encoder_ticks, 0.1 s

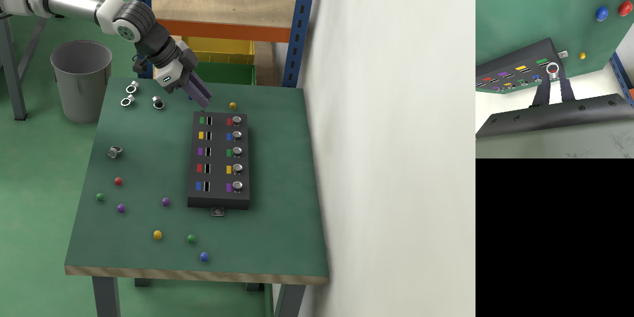R joints -77 85 86 115 107 56 -22, 799 95 878, 63 -22 -75, 34 94 1, 19. Torso joints 557. Camera 577 -927 1701, 21 69 -69, 97 -22 8
1177,3019,3027,3361,3271,2688,1795,19,557

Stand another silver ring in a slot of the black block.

1178,2973,3044,3432,3490,2692,1572,18,558
